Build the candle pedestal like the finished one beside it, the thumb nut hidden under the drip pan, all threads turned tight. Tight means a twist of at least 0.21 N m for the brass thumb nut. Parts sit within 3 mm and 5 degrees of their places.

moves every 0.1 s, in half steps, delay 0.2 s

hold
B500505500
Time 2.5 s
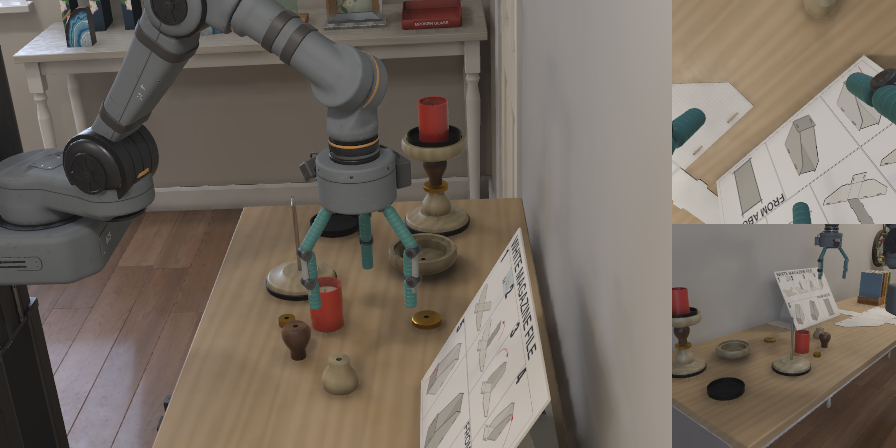C525 R500672556500600500507500600128e451574577

B500516500
B500526500
B500527500
B500516500
hold
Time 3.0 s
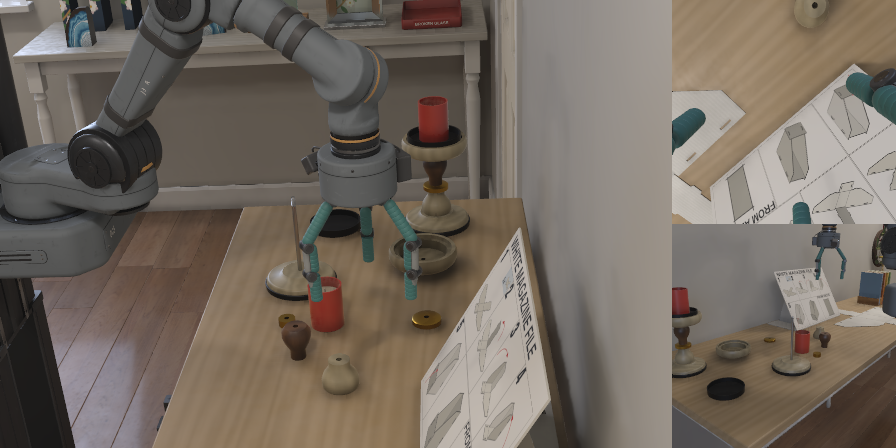C525 R501672566500600500507500600128e451574586

hold
hold
hold
hold
hold
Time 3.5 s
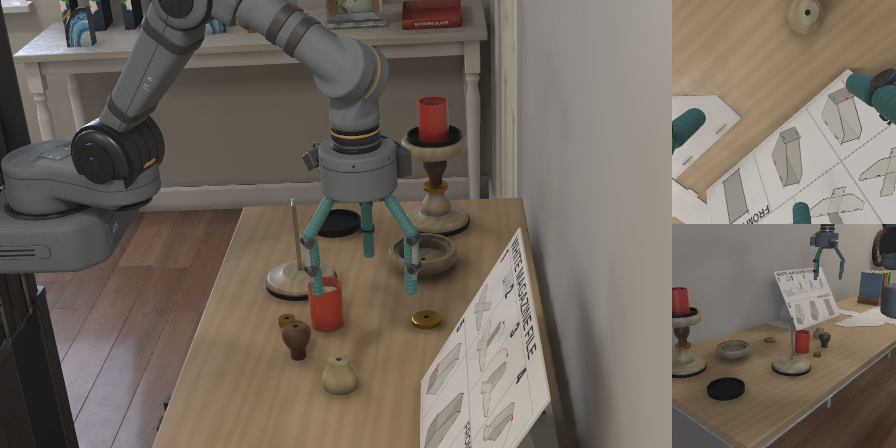C525 R501672566500600501508499600128e451574587

hold
R488506525500486500460
R476512554500468500460
R468516568500450500460
R464522570499436502460
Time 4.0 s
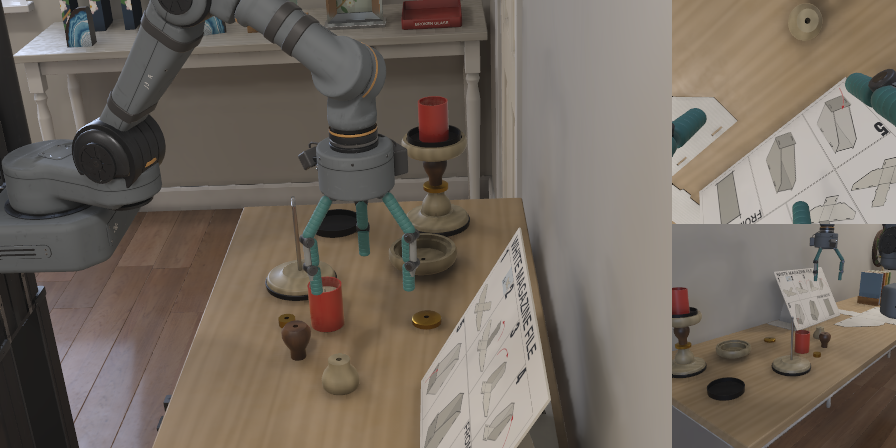C525 R498673572500600500496500600121e449572590

R464530570500430500460
R467532567502432501460
R469530559502448501465
R477528547502468501500
R488516525502484501500
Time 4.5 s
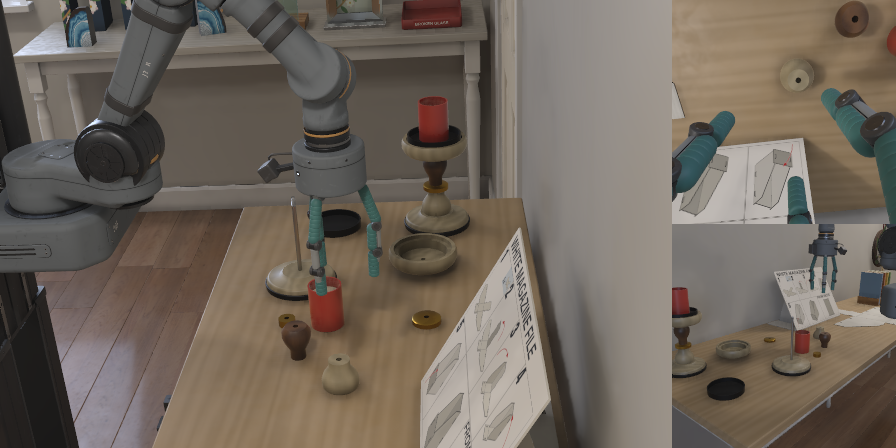C525 R489681590500600500441500580077e445568598

R495506507
hold
R500500500500502500500
hold
hold
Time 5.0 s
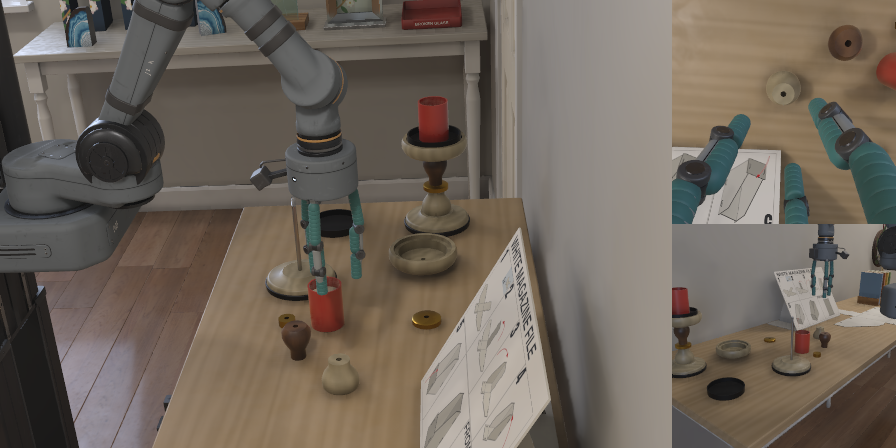C525 R487683593500600500435500576060e446568599

R499522497
R499546497
R501568498
R502580501
R500584500
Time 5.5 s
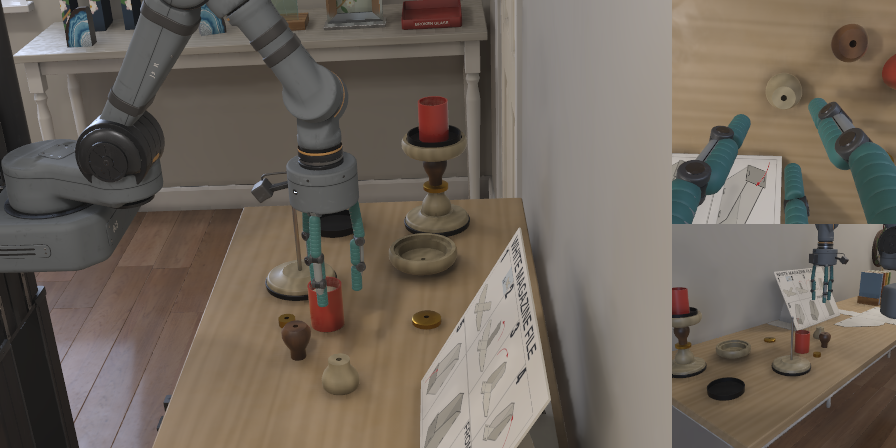C525 R487692593500600500435500576060e452572598

R498580499
R500564500
R500546500
R500524500
hold
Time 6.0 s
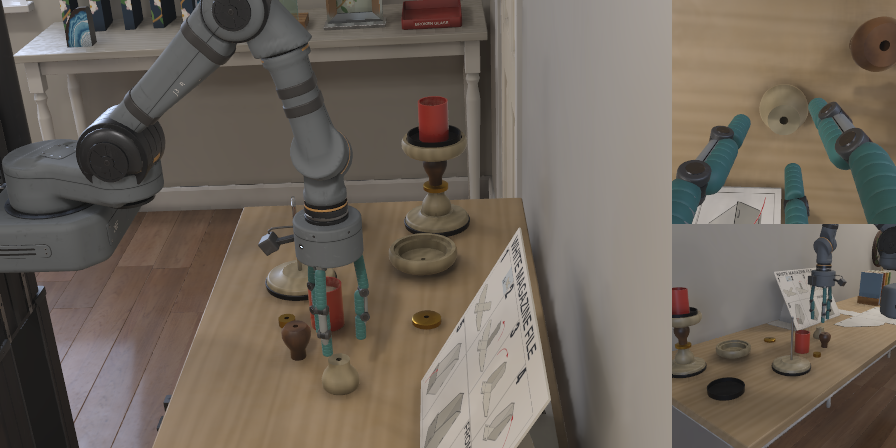C525 R487711593500600500435500576060e466583596

hold
hold
R500518500500500500486
R501536498
R501536498
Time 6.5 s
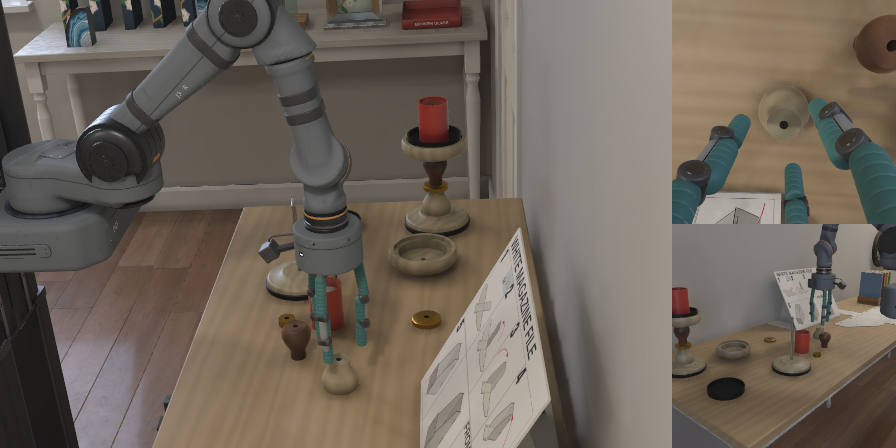C525 R487714593500600500435500576060e467585596

R501526498
R500514500
hold
hold
R500498500500500500476
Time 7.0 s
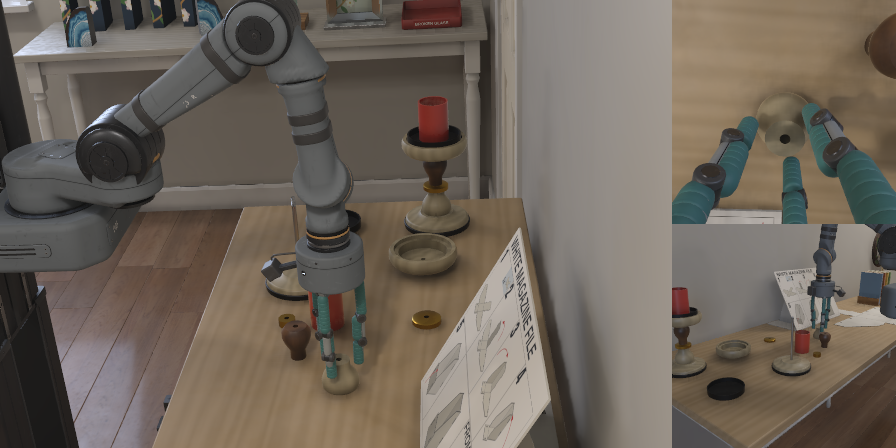C525 R487720593500600500435500576046e471590595

hold
hold
hold
hold
hold
hold
